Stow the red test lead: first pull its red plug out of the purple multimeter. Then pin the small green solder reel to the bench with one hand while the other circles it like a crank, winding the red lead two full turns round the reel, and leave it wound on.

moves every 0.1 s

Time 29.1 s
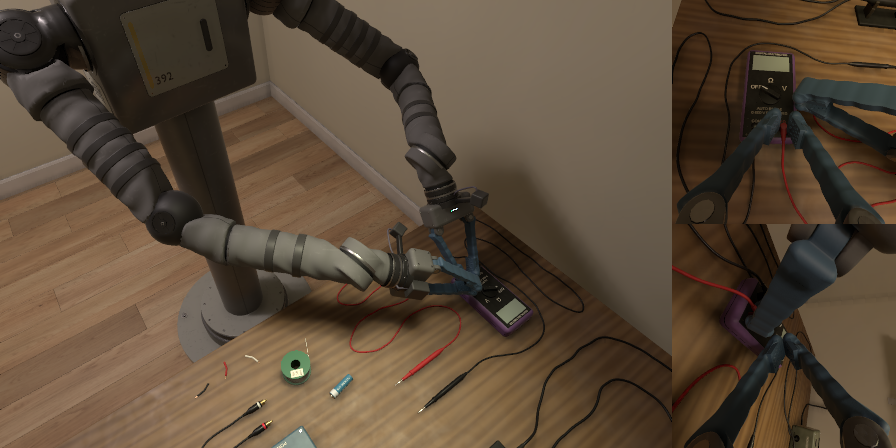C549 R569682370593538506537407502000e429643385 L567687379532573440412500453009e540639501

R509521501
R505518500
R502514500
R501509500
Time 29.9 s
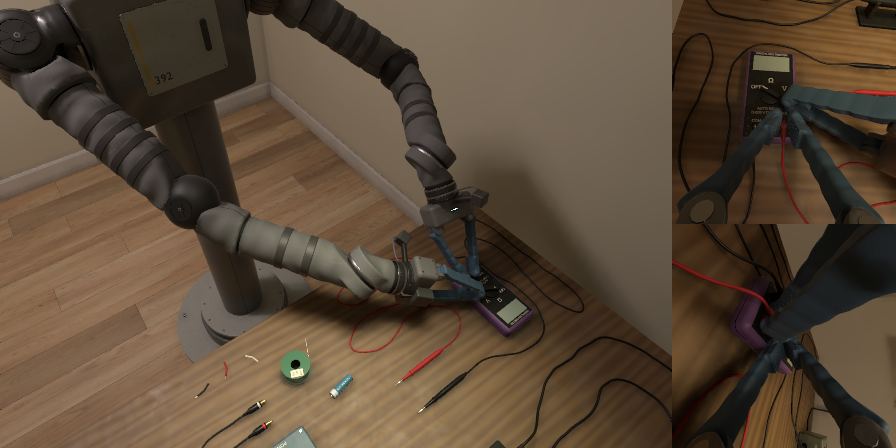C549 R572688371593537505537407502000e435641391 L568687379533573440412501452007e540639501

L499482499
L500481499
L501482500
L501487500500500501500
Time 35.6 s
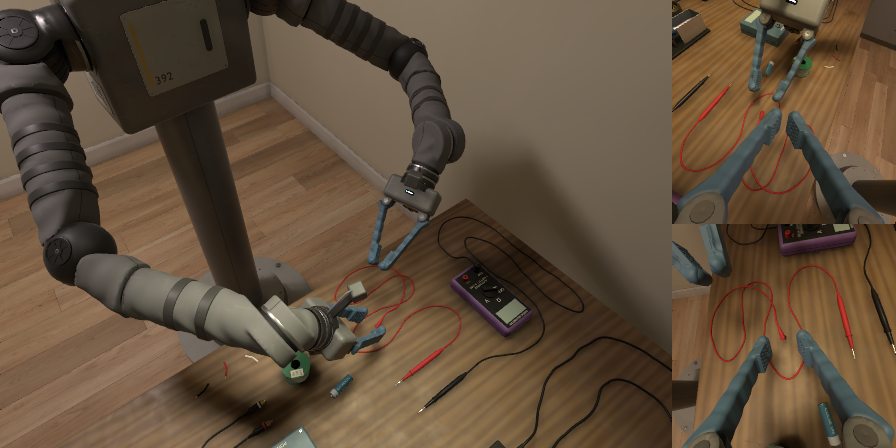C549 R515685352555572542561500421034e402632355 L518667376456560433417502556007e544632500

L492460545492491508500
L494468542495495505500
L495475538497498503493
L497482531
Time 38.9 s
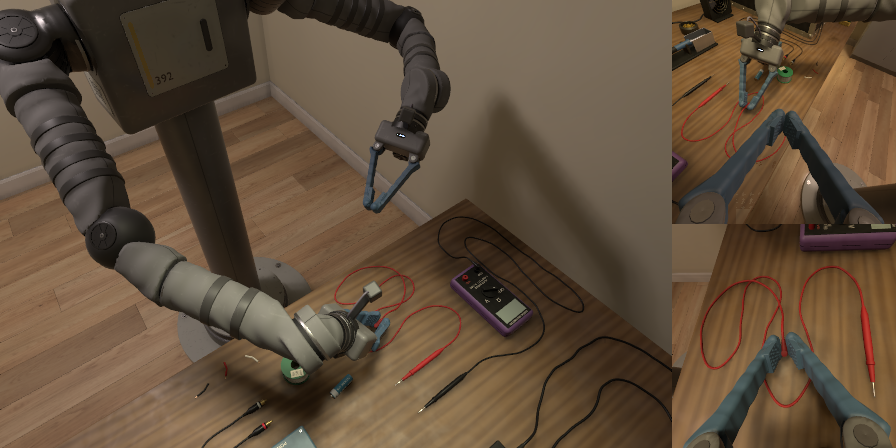C549 R521693358549572549574496433007e415631362 L516653396457553427414500551000e545626527

R497474507485478485500
R496468509483473482500
R494465512481470479500
R493462513480468478500
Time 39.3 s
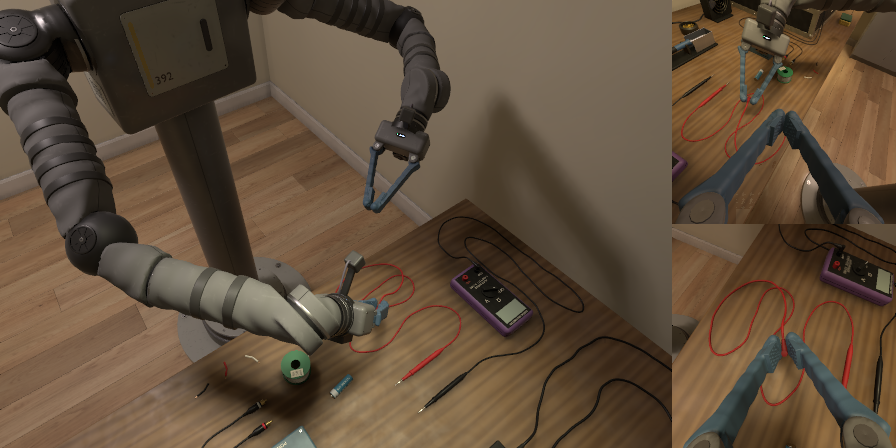C549 R520683361549572549586468461007e409629357 L516653396457553427414500551000e545626527

R492462513479467478500
R492461514478468478500 L499500500
R491462515477468478500
R490462516477469478500
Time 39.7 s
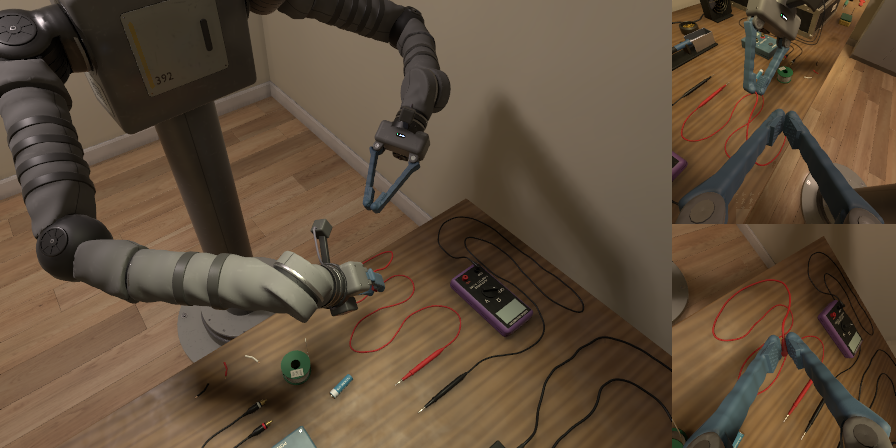C549 R517670366549573548580441507007e403624352 L516653396457553427414500551000e545626527

R489463516477469478500
R489463517477469478500
R488462517477468478500
R488462517476468479500
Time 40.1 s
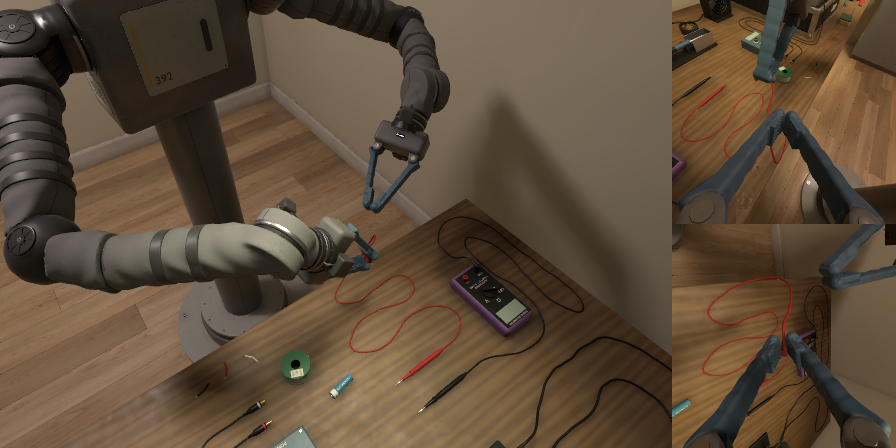C549 R513657372551573545552432551007e397619348 L516653396457553427414500551000e545626527

R488462517476469479500
R487463514476469479500
R486463512477469478500
R485462509477469479500
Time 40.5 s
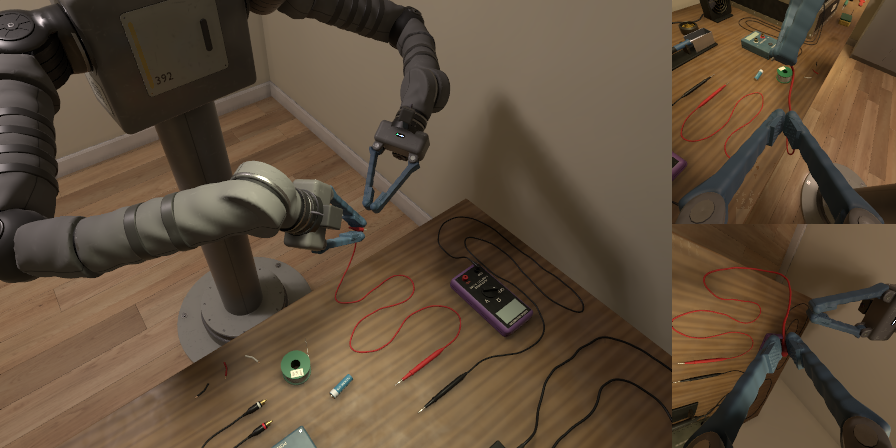C549 R509644377553573543510444583007e392612344 L516653396457553427414500551000e545626527

R485462506476469479500
R485462503475468480500
R485464500475468481500
R485464498474469481500
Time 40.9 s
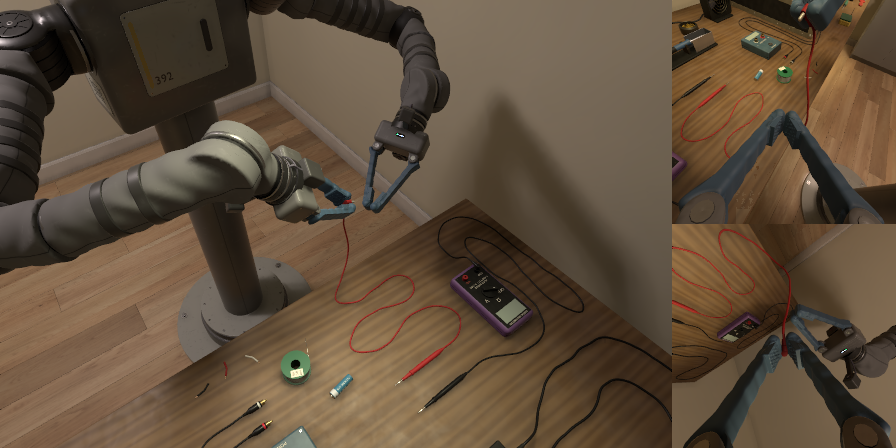C549 R503630379555573541466474590007e388605341 L516653396457553427414500551000e545626527

R485464495474469481500
R484464494473469481500
R484464491474469482500
R484465490474471482500
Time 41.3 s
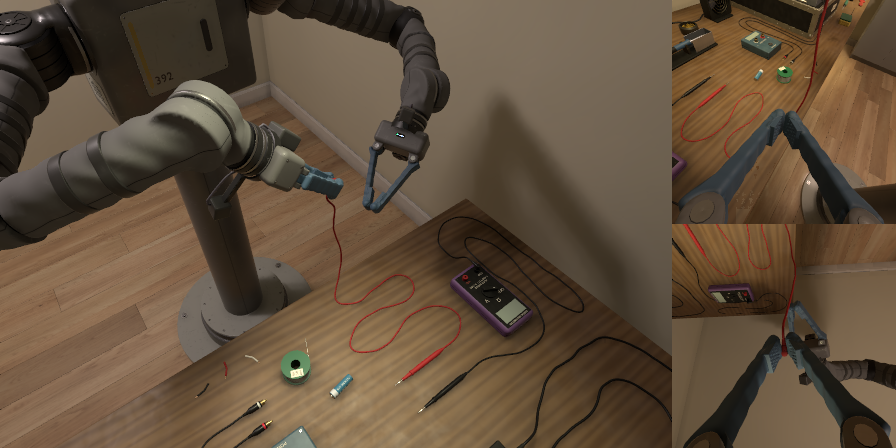C549 R498618377557573538433514573007e383596340 L516653396457553427414500551000e545626527

R485466489476472483500
R487470490478474484500
R489475488481478487500 L499501499
R498487474487484492500 L494505489
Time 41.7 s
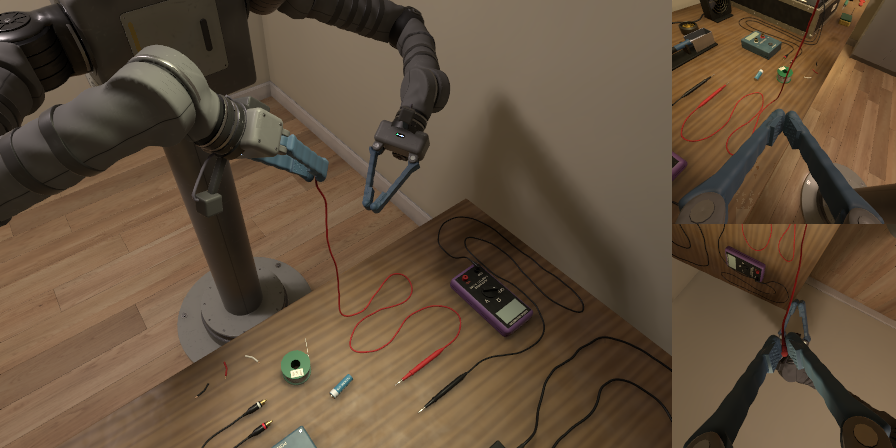C549 R493607373559572536420544541007e378590339 L516653396457553427414500551000e545626527

R505500457493490497500 L488511479
R510512443497493501500 L483516469
R510518438498495502500 L481518465
R505520441497496503500 L477520460
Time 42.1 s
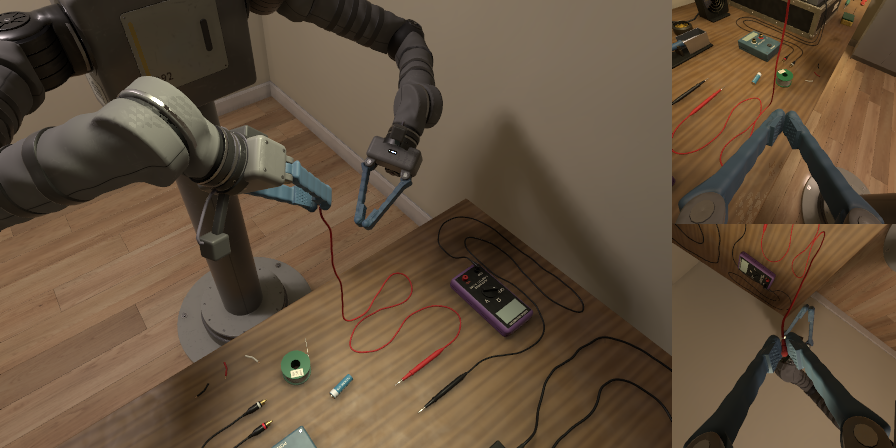C549 R495609356556574538417547529007e380588339 L511657387456553427414500551000e544631517

R500522445497497503500 L474523454
R494524450497497502500 L470527449
R491526453498497502500 L468528447
R487529454 L468528446
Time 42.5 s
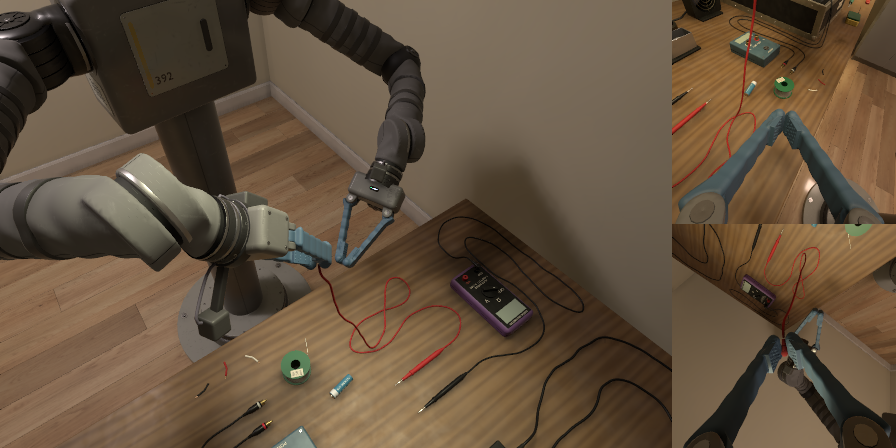C549 R494617338552576539415546525007e384588339 L501666370456553427414500552000e540639500

R485531455 L470527448
R482536456 L473524454
R479540456 L477521460
R477544457 L480518465
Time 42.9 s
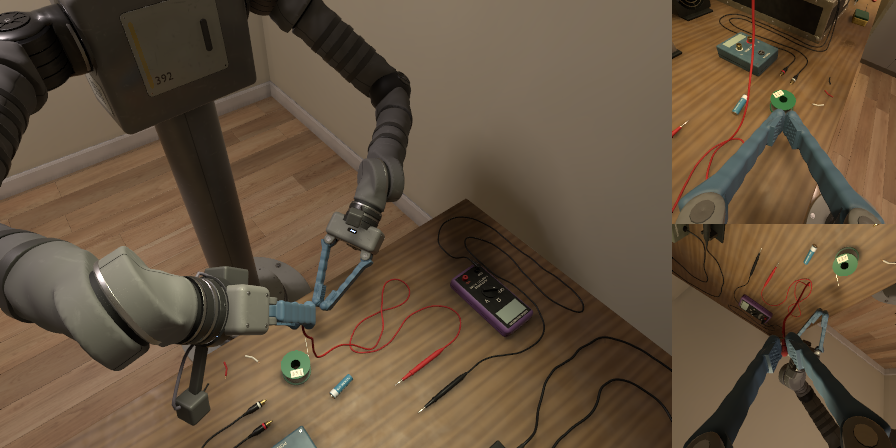C549 R488629322551576539414545524007e384591339 L491675353456553427414500552000e532645483

R477543460 L482517469
R484532473 L488512479
R492516487 L495506489
hold
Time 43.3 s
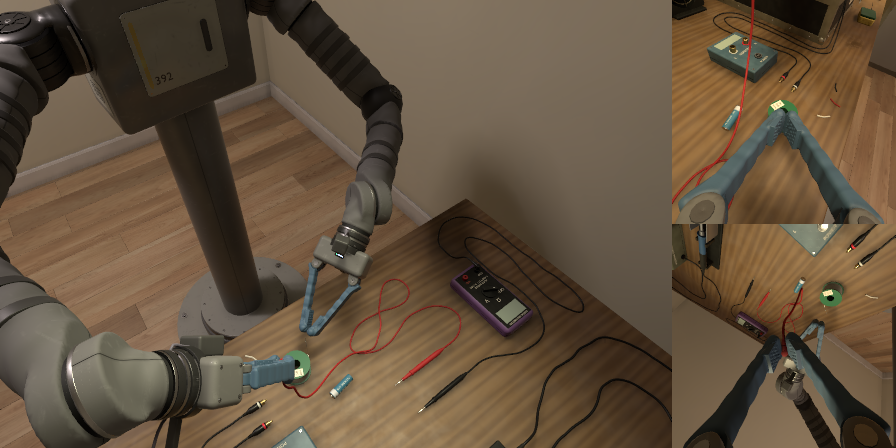C549 R481640312551576539414545524007e384595340 L486679345456553427414500551000e527647475

L500500500
hold
hold
R490505499 L494505490
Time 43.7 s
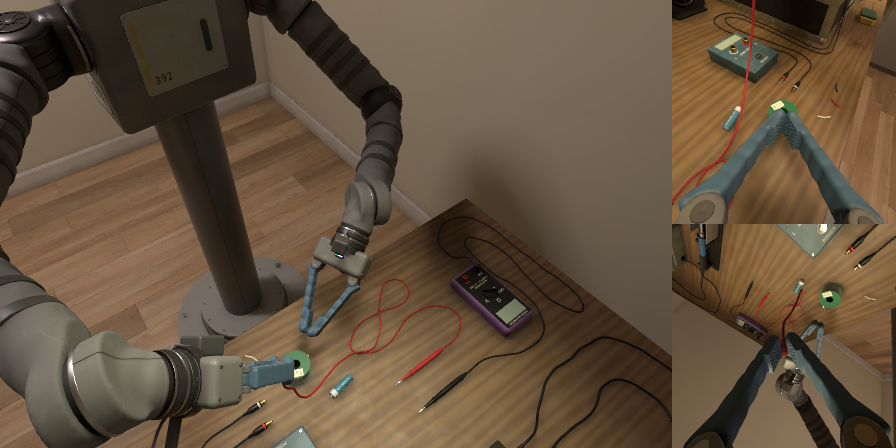C549 R481640312551577539414545524007e384595340 L486679345457553427414500551000e527647475

R478511498 L488510480
R465520495 L482515470
R462525493 L481518469
R470522494 L486520477
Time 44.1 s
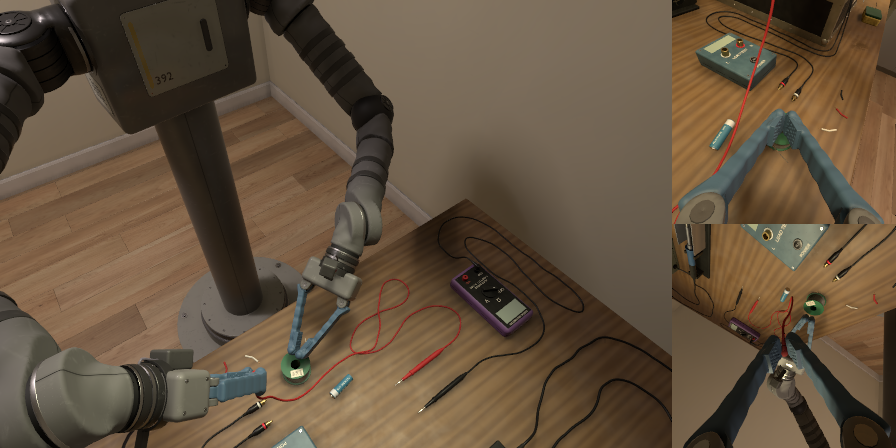C549 R470647310551577539414545524007e374599339 L480685335456553427414500552000e521648467

R479517495 L492520487
R477520494 L498515496
R466530493 L500508499
R454536497
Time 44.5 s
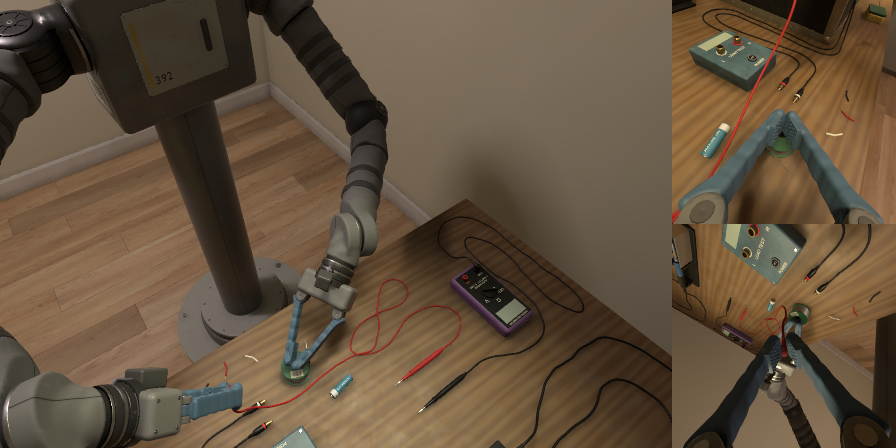C549 R460656308551577539414545524007e368602339 L479688333456552427414500551000e518649464

R448534507
R448526521
R450519533
R458511545
